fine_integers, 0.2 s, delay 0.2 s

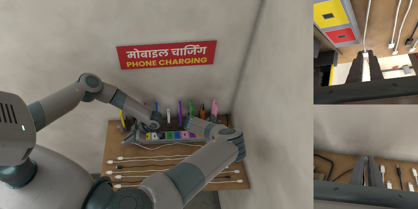R 716 -442 900, 32 -75 -58, -92 -38 -1, 11. L 506 80 895, -23 61 -75, -93 -36 -1, 15. Base. Camera -13 -384 1962, 59 29 -76, 38 -92 -6
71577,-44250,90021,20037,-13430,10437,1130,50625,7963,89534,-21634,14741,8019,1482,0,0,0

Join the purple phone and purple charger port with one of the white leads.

70739,-39746,98682,22505,-15178,7565,0,52672,523,94726,-23746,15817,4346,0,-2,5,1
